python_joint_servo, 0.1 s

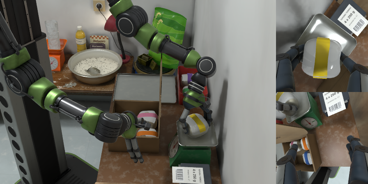R joints -6 18 67 63 -89 64, 582 -7 187, 17 44 -88, 40 -85 -35, 126, tips 0 -75 146, 12 74 147, -12 74 147. L joints 8 35 43 42 -89 47, 683 212 160, 27 -11 -96, -39 -92 0, 81, tips 0 48 146, 12 -49 147, -12 -50 147. Torso joints 829. Base. Camera 1142 -751 1098, -49 63 -60, 79 61 0
right.servo_j([-0.112, 0.319, 1.167, 1.104, -1.557, 1.109])
right.gripper.move(0.126)
right.move_thumb(0.000, -0.075, 0.146)
right.move_index(0.012, 0.074, 0.147)
right.move_middle(-0.012, 0.074, 0.147)
left.servo_j([0.141, 0.612, 0.743, 0.726, -1.549, 0.827])
left.gripper.move(0.081)
left.move_thumb(0.000, 0.048, 0.146)
left.move_index(0.012, -0.049, 0.147)
left.move_middle(-0.012, -0.050, 0.147)
torso.move(0.829)
base.move(0.000, 0.000, 0.000)

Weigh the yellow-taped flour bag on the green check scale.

right.servo_j([-0.112, 0.320, 1.166, 1.104, -1.558, 1.108])
left.servo_j([0.142, 0.623, 0.703, 0.726, -1.526, 0.805])
left.gripper.move(0.066)
left.move_thumb(0.000, 0.039, 0.145)
left.move_index(0.012, -0.040, 0.147)
left.move_middle(-0.012, -0.042, 0.147)
